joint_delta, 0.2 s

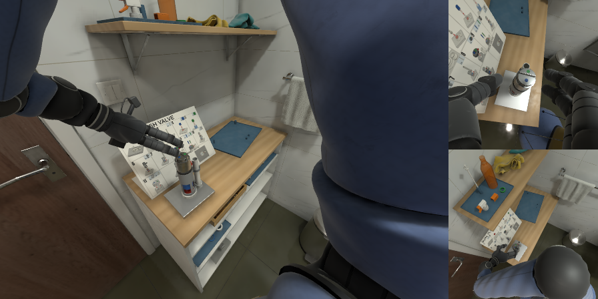R joints 154 -8 -128 121 -73 39 -28, 576 -57 284, 21 -64 -74, -85 -49 18, 71, tips 0 -48 177, 15 46 178, -15 46 178. Torso joints 540. Base. Head -27 37. Camera 133 -41 570, 71 -36 -60, -46 -89 0

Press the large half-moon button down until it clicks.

R534505540527495541518509t500497500i500505500m500505500 B500500500 E501500
